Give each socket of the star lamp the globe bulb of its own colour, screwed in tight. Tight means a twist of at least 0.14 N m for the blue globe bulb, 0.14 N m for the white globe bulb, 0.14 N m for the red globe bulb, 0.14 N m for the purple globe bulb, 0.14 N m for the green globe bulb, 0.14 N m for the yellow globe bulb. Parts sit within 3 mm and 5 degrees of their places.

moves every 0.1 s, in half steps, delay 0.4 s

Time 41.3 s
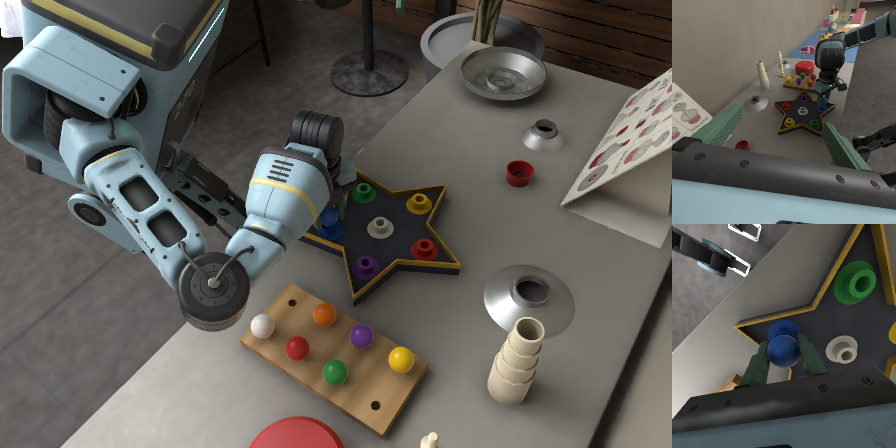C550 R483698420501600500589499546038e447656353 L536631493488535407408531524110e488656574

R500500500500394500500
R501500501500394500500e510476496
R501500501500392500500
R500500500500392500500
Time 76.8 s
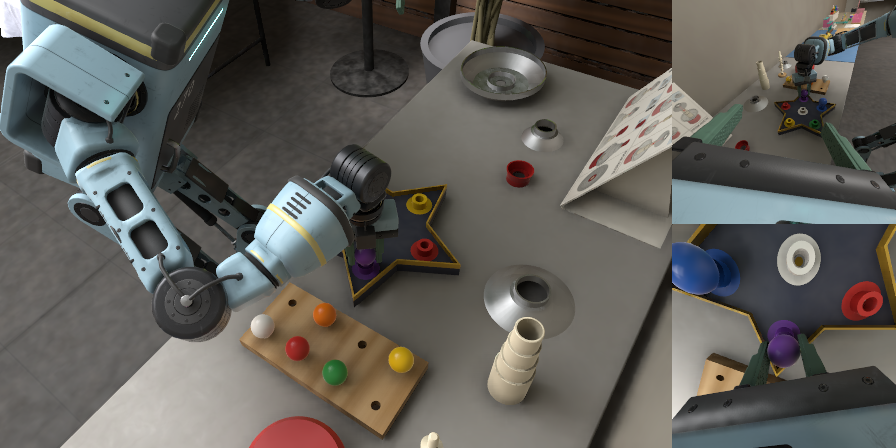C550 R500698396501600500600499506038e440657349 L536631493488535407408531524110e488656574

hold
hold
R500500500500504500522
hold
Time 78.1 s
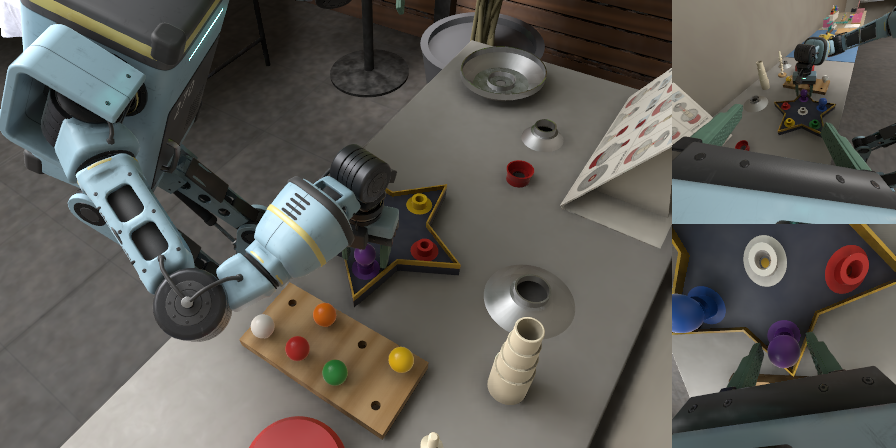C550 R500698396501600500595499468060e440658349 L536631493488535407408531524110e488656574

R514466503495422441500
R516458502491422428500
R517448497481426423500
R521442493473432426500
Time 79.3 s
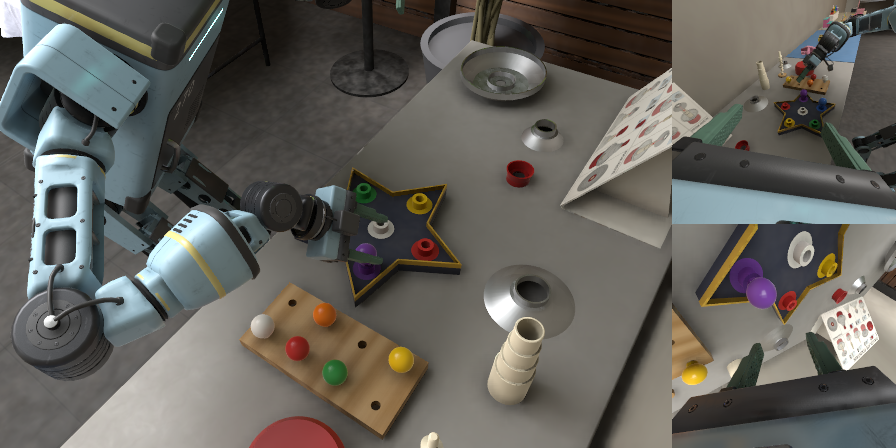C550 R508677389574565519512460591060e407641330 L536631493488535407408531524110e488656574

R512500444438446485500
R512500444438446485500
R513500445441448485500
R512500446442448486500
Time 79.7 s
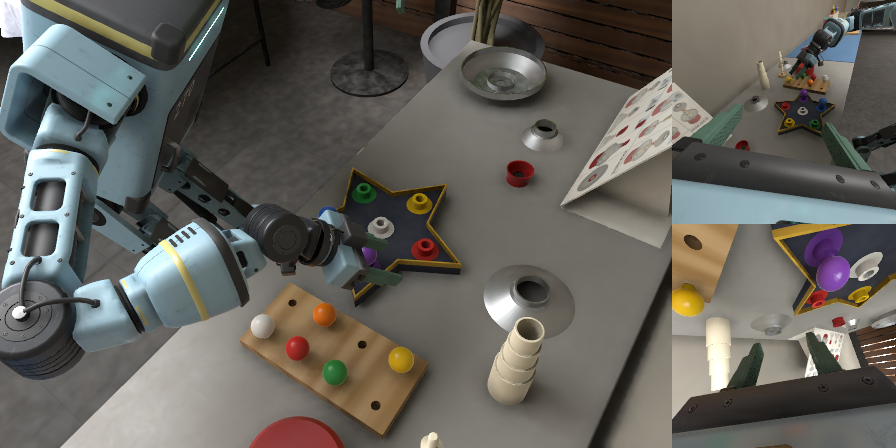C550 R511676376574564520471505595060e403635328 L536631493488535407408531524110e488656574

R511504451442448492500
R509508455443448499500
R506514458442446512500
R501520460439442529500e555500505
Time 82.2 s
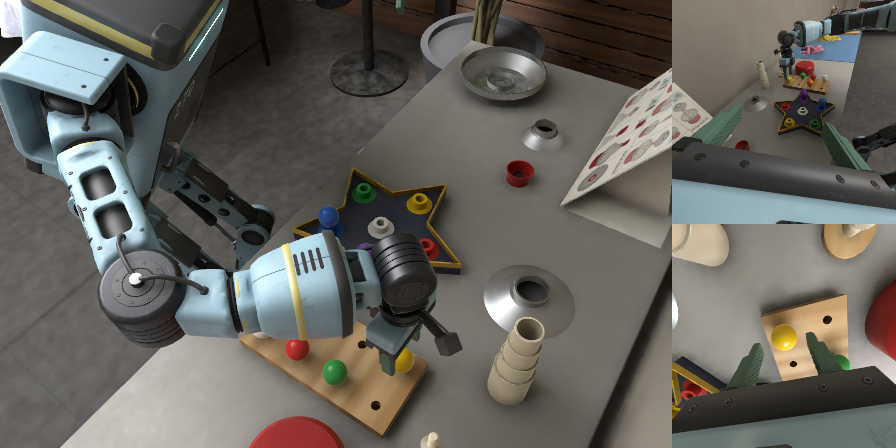C550 R513694346502600499440500420060e435635337 L536631493488535407408531524110e488656574

R500506500
R500502500
hold
hold
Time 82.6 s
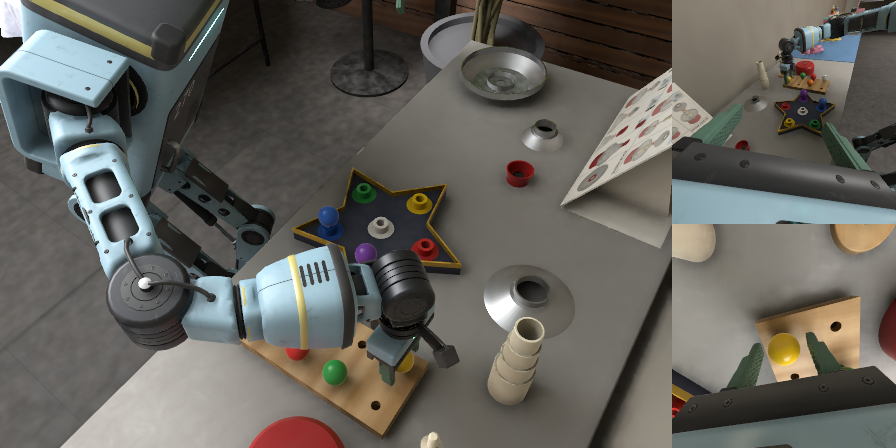C550 R513702346501600499440500420060e436638338 L536631493488535407408531524110e488656574

R500500500500500500472
hold
hold
hold
hold
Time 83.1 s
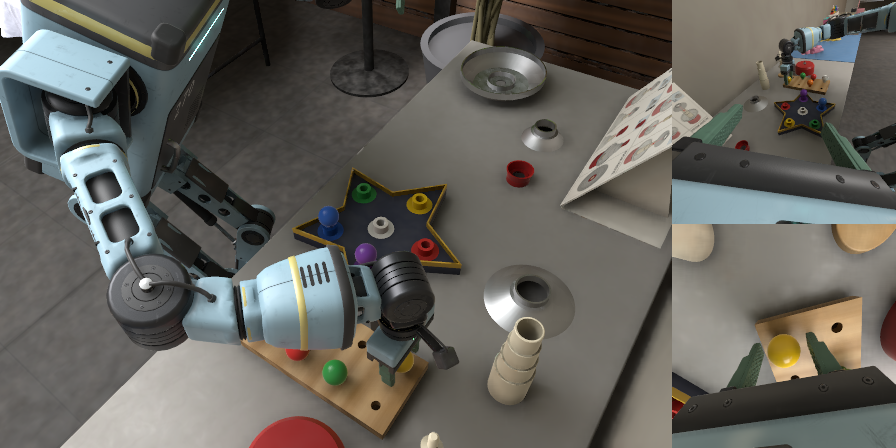C550 R513702346502600499440500420060e436638338 L536631493488535407408531524110e488656574

hold
R500494500500500500493
R500484500500500500504
R501464499500496500500
R500442500500490500500
R503424511501484501500
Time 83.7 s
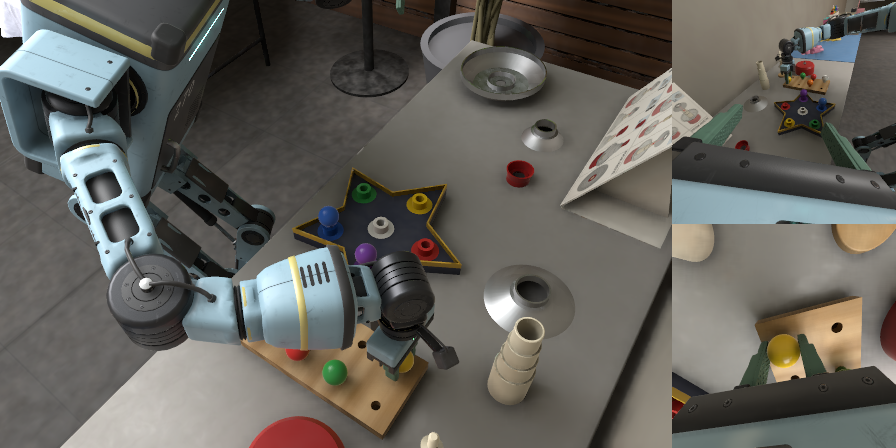C550 R513702346502600499440500420038e436638338 L536631493488535407408531524110e488656574

R505414528501478501500
R511422554500474500500e518468504
R516446577500472500500e532474513
R519468594500472503500e542490523
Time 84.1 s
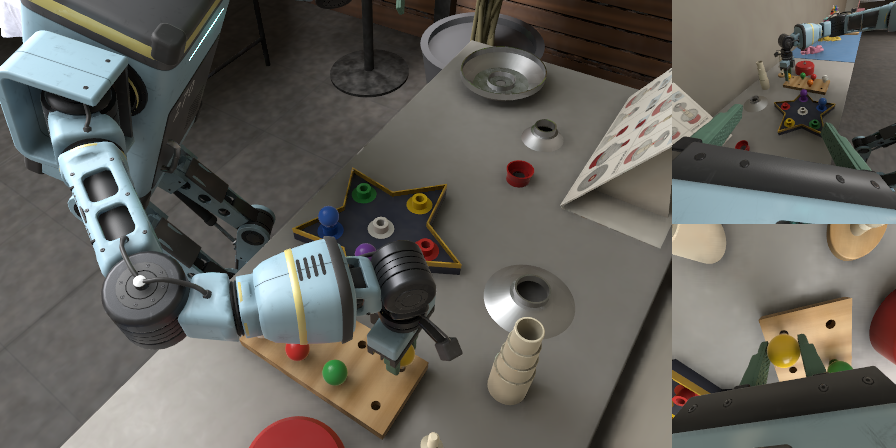C550 R513695346502600499443500418038e435635337 L536631493488535407408531524110e488656574

R520486604501472501500e548500529
R521496605500472500500
R520500604500472500500
R520500604501472501500
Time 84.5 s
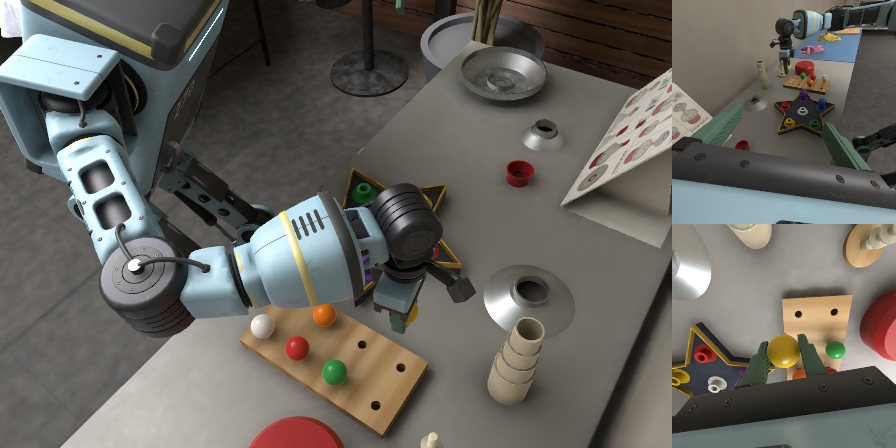C550 R515679357502600499459500409038e439629338 L536631493488535407408531524110e488656574

R521500602503472500500
R521500602501472499500
R520500604500472500500
R520500604500472500500
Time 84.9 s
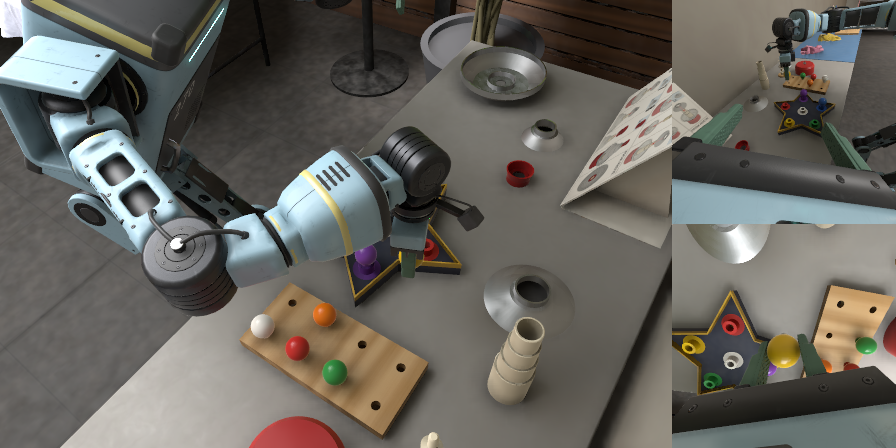C550 R519677380501600499480499402038e450629346 L536631493488535407408531524110e488656574

R520500604501472499500
R520502604501474499500
R518506599500474500500
R516518582500478500500
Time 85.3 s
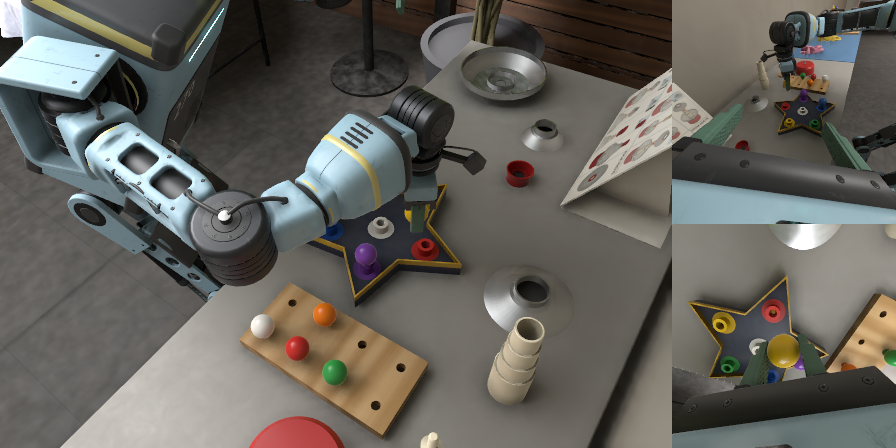C550 R523677403501600500502500400038e461630357 L536631493488535407408531524110e488656574

R512534555501486499500
R505538528501492499500
R501530510
R501516501
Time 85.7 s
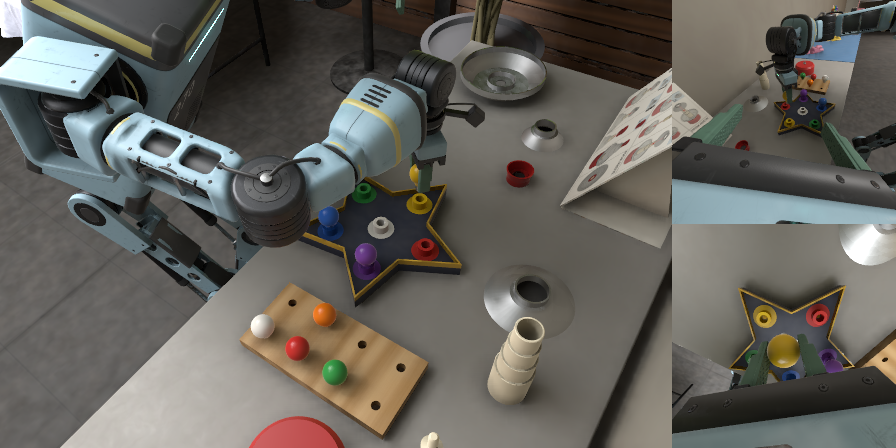C550 R527677426501600500522500403038e472631373 L536631493488535407408531524110e488656574

R499508499
hold
hold
hold
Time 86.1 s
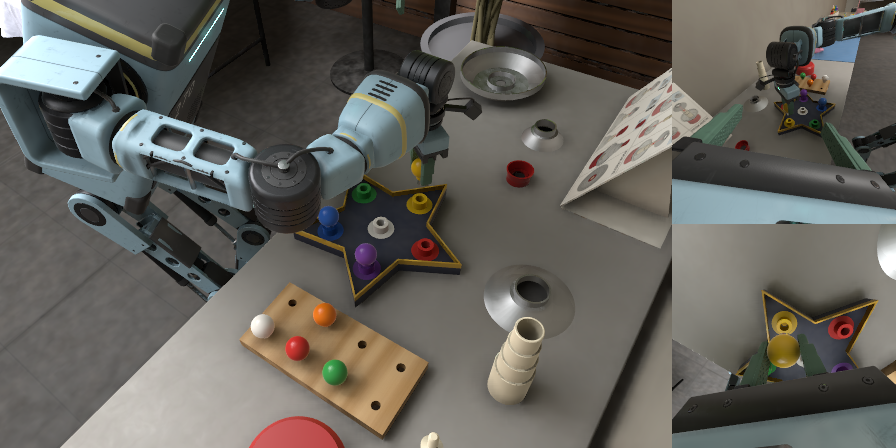C550 R529684434501600501530500404038e474634379 L536631493488535407408531524110e488656574

hold
R500508500
R501518499
R500528497
R499534499
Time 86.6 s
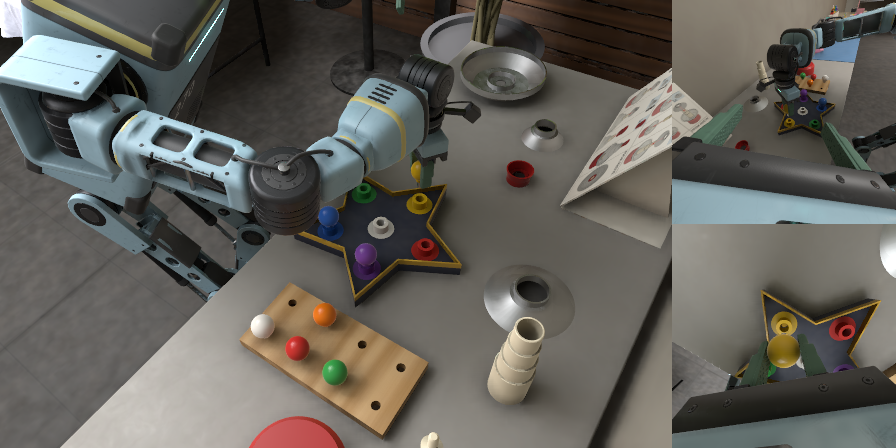C550 R529685434501600501530500404038e474634379 L536631493488535407408531524110e488656574

R499534499499500501500
R500528500
R501520501
R500516500
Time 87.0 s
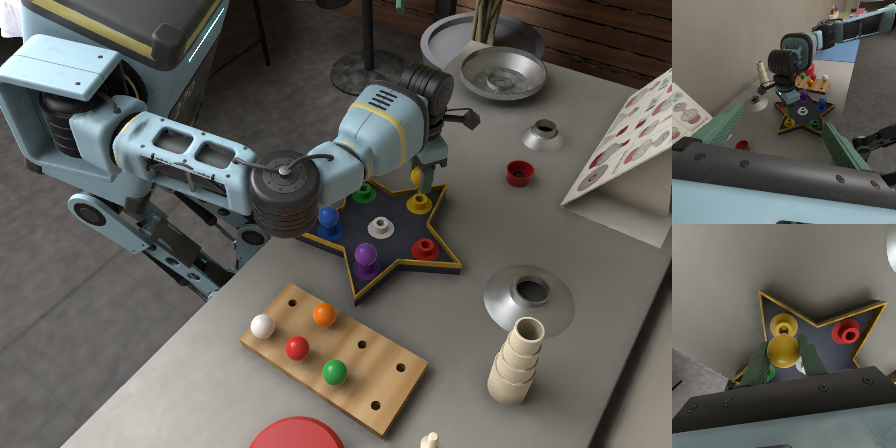C550 R529690434501600501530500404038e474636379 L536631493488535407408531524110e488656574

R500512500
R500508500
hold
hold
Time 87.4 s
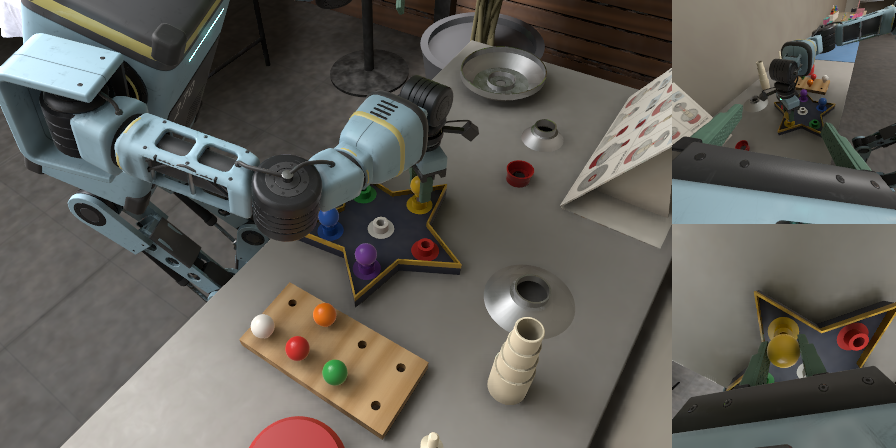C550 R529696434501600500529500404038e473639380 L536631493488535407408531524110e488656574

R499504499501522501500
R499504499500548500500
R500504500500576500500
R500504500500598500500
R500504500500606500500
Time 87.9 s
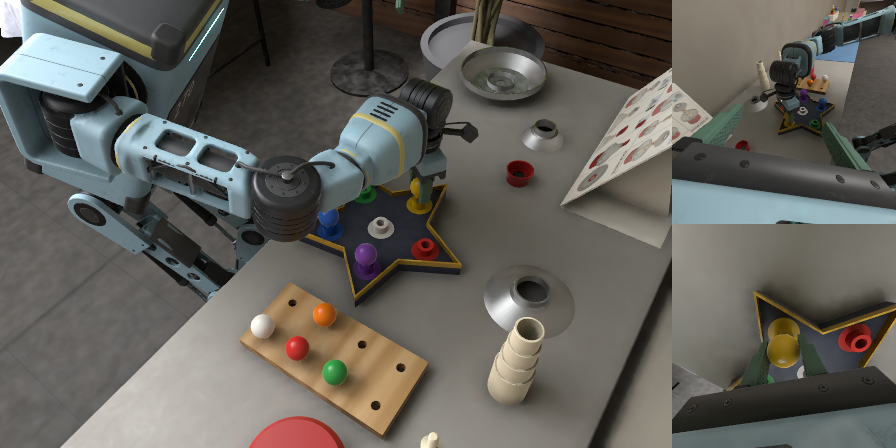C550 R529697434501600500530500404038e473640380 L536631493488535407408531524110e488656574

R500504500500608500500
R500504500500608500500
R500504500500608500500
R500504500500610500500
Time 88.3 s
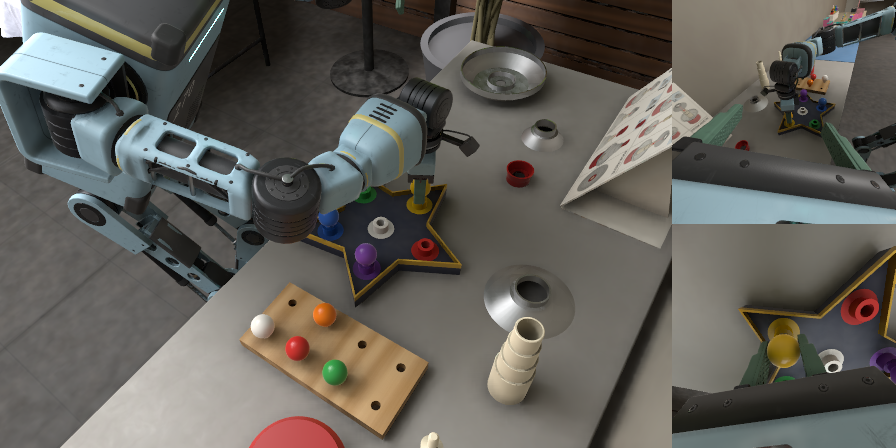C550 R529697434501600500477500403038e473641380 L536631493488535407408531524110e488656574

R500504500500610500500
R501504499501608501500
R501504499501608501500
R500502497500608500500
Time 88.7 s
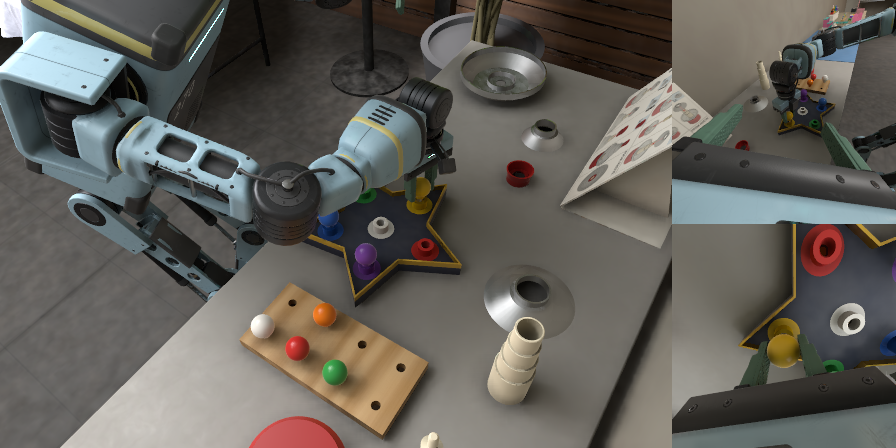C550 R529697434501600500413501450038e472643381 L536631493488535407408531524110e488656574

R499502499499608501500
R499502499499608501500
R499502499500610500500
R499502499500608500500
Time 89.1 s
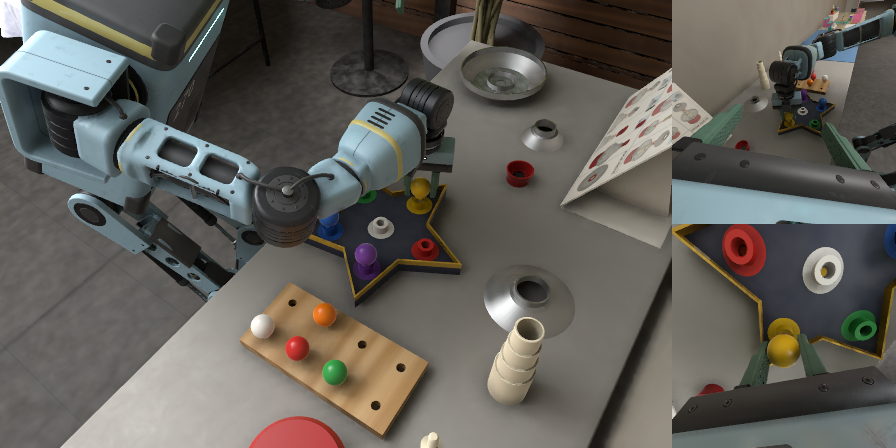C550 R529697434501600501404501529038e472646382 L536631493488535407408531524110e488656574

R499502499500606500500
R499502499501608501500
R499502499500608503500
R499502499499608501500e493526515
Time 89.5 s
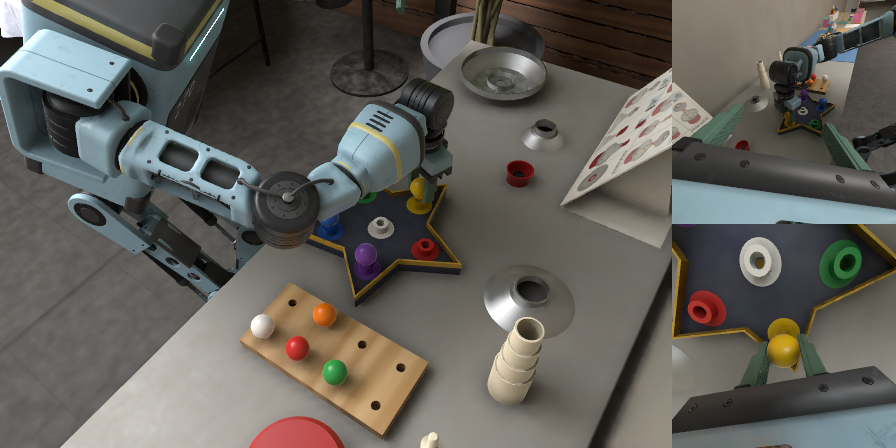C550 R529697434501600501457500590038e471649383 L536631493488535407408531524110e488656574

R499502499500606500500
R499500499500606500500
R497500500499604501500
R497500500500584500500e501502501
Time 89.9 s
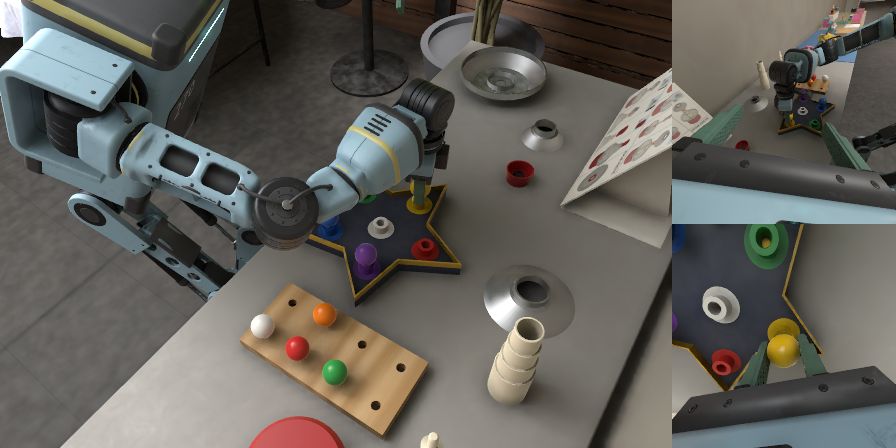C550 R529697434500600501536499593038e470653384 L536631493488535407408531524110e488656574

R497500500500560500500e503488492
R500500500499532501500
hold
R500500500500502500500
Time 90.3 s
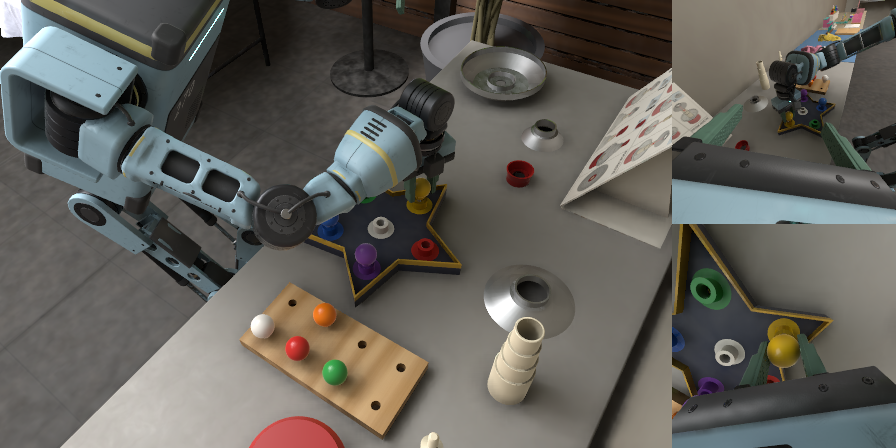C550 R529697434501600500592499538038e469658387 L536631493488535407408531524110e488656574

hold
hold
R500500500500476500510
R500500500500450500500
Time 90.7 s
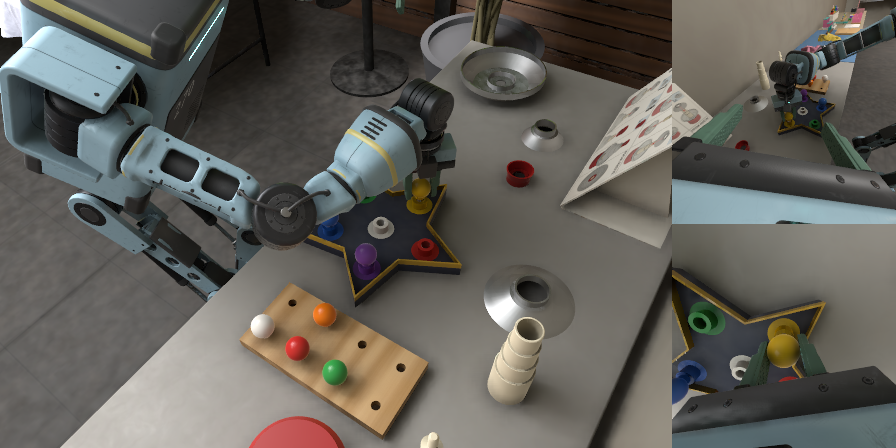C550 R529697434501600500599499511038e469657386 L536631493488535407408531524110e488656574

R500500500501424501500
R500500500501404501500
R500498500500396500500
R500500500500394500500
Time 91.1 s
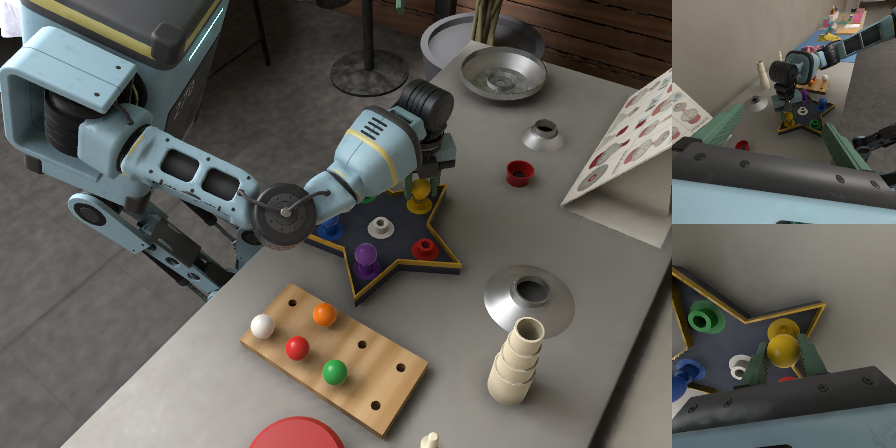C550 R529697434501600500598499518046e469656386 L536631493488535407408531524110e488656574

R500500500501394499500
R500500500501394499500
R500498500500392500500
R500500500500394500500
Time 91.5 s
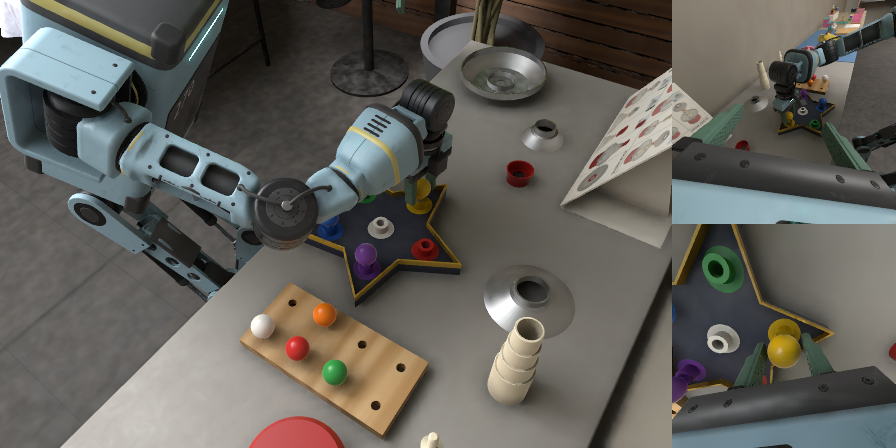C550 R529697434500600500566500575048e470653384 L536631493488535407408531524110e488656574

R500500500500394500500
R500500500500392500500
R500498500500392500500
R500498500501394501500
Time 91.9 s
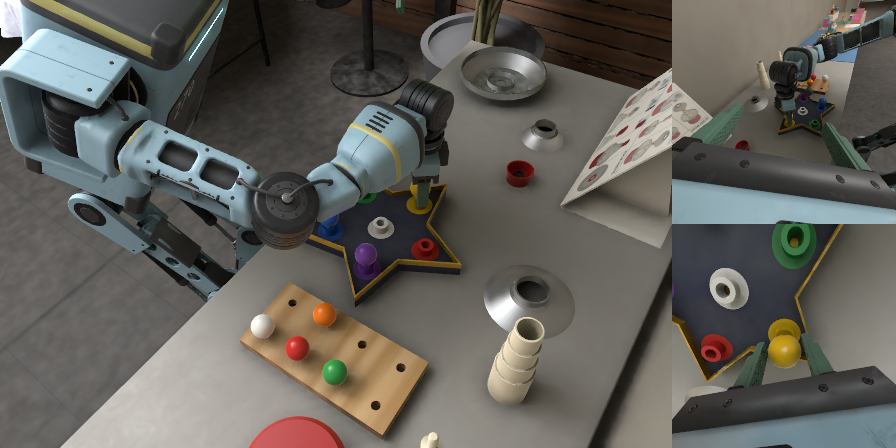C550 R529697434501600500490500599048e471648382 L536631493488535407408531524110e488656574

R500500500501394501500
R500500500501394499500
R500500500501394499500
R500498500500392500500
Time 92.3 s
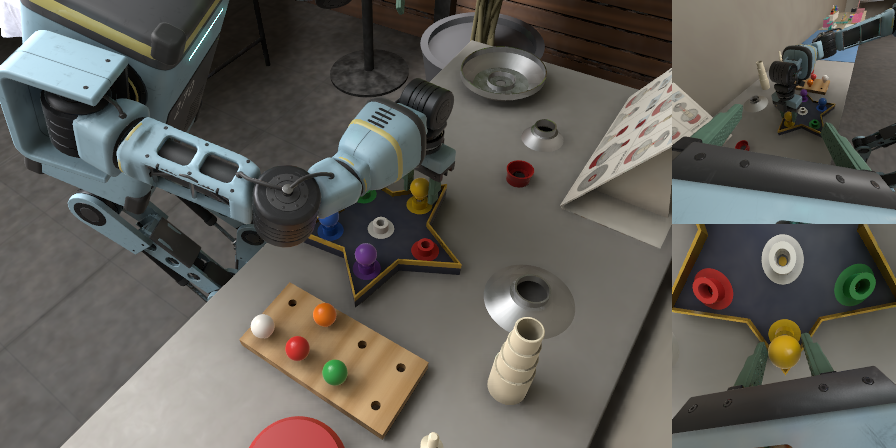C550 R529697434501600500420501560048e472645381 L536631493488535407408531524110e488656574

R500500500500392500500
R500500500500394500500
R500500500500394500500
R501500501500394500500
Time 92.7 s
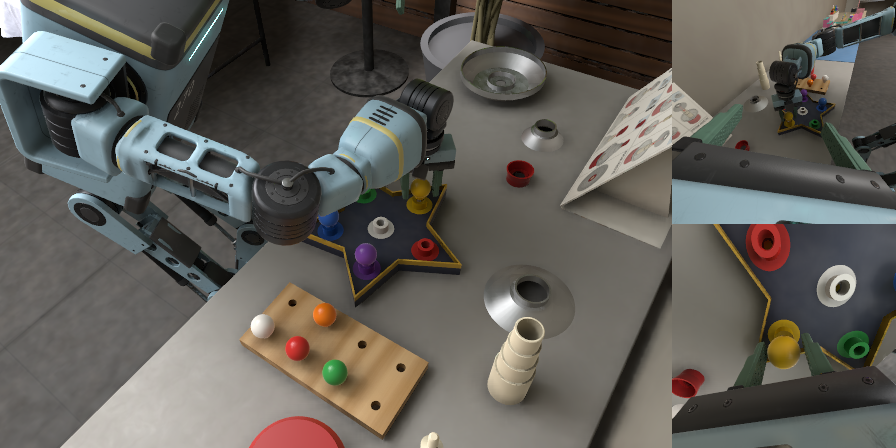C550 R529697434501600501401501484048e473642380 L536631493488535407408531524110e488656574

R500500500500392500500
R500500500500396500500
R500498500500416500500
R500500500500444500484
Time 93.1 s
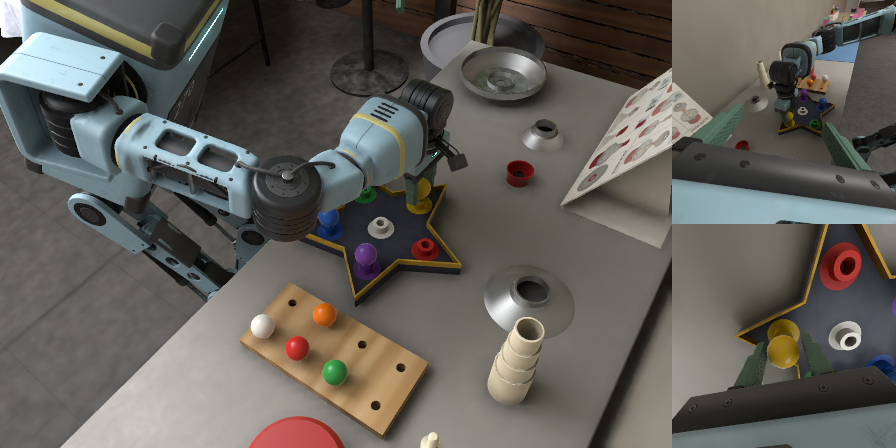C550 R529697434501600500444501417048e473639380 L536631493488535407408531524110e488656574

R500500500500490500500
R500500500500536500500
R500500500500574500500
R500500500500598500500
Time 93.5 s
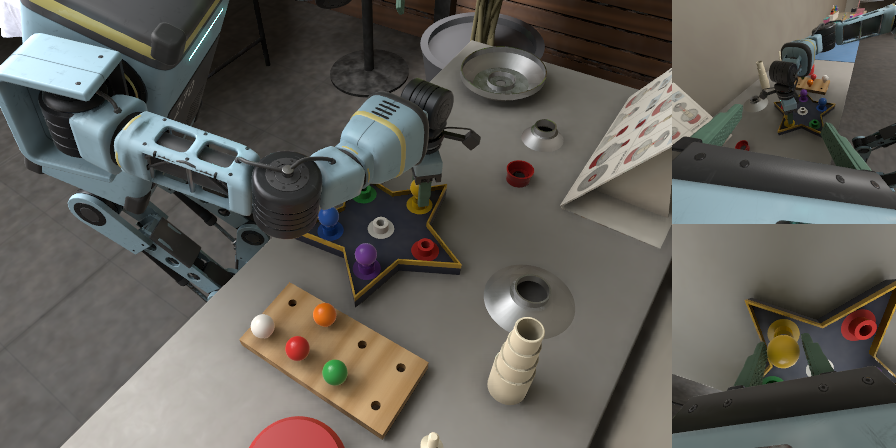C550 R529697434501600500509500400048e474637380 L536631493488535407408531524110e488656574

R500500500500606500493
R500500500500606500504
R500500500500606500500
R500500500500608500500
